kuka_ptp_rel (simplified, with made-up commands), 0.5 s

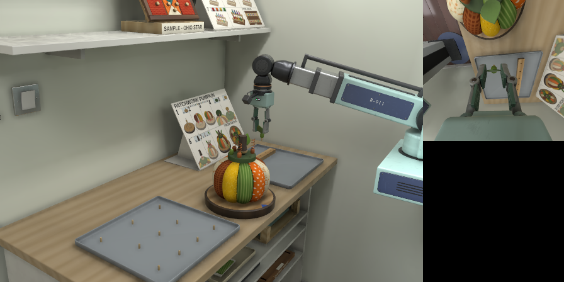R joints -18 103 55 55 1 -104 -68, 572 174 237, -2 0 -100, 100 -7 -3, 29. Torso joints 666. Base. Camera -81 1462 661, 53 -79 -32, -82 -56 2

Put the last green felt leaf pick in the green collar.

PTP_REL {A1 -9.13, A2 4.95, A3 10.0, A4 10.0, A5 -0.50, A6 -4.16, A7 -33.73}
GRIP(1.0)
